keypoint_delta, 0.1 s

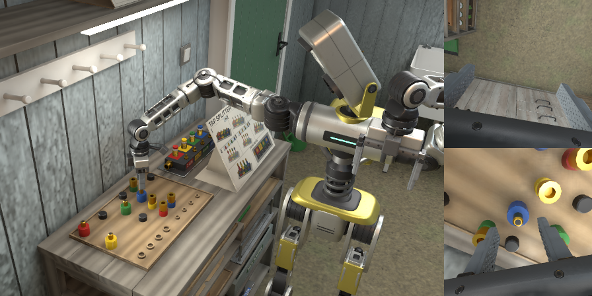R -236 944 1335, 0 100 0, 29 0 -96, 52. L 392 546 836, 0 100 0, 90 0 -44, 110. Base. Camera 1857, 3 51 86, 100 -6 0

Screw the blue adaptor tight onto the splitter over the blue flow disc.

R500512500 L500500500 B500500500
